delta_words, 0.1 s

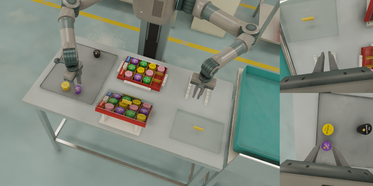R -275 1216 888, 0 100 0, 36 0 93, 56. L 429 1175 830, 0 100 0, -95 0 31, 17. Base. Camera 1277, 7 81 58, 100 -8 0

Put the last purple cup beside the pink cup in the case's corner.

R right 1 tipaway 0 L right 0 B500500500
